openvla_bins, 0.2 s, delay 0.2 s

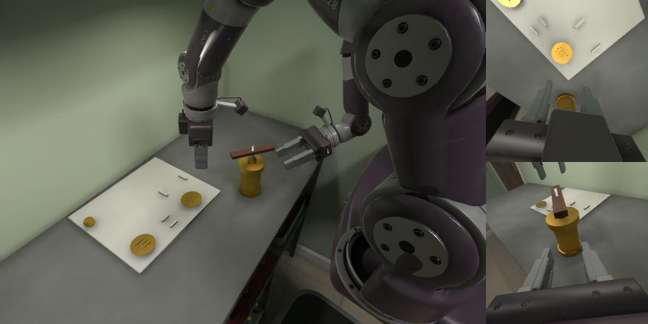R 119 -11 750, -90 44 2, -29 -62 73, 46. L -101 -16 640, -10 70 71, -10 -72 69, 48. Base. Camera 575, 4 -76 -65

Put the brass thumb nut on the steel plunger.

129 116 120 128 125 126 126 90 146 124 128 135 150 131 128 128 128
